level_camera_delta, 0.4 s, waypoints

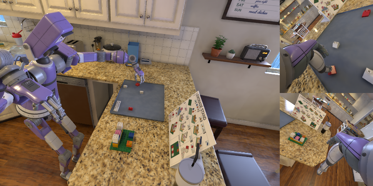R -314 394 394, 0 100 0, 97 0 -24, 96, tips 15 -12 123, 21 106 124, 4 106 125, -13 107 122. L 42 714 1192, 0 100 1, -80 0 61, 41, tips 15 -19 124, 24 -75 125, 6 -75 126, -10 -40 66. Base. Camera 782, 5 58 81, 100 -8 0

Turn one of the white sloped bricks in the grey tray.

R500500500 L516493426499447500499t500500500i500500500m500500500r500500500 B500500500
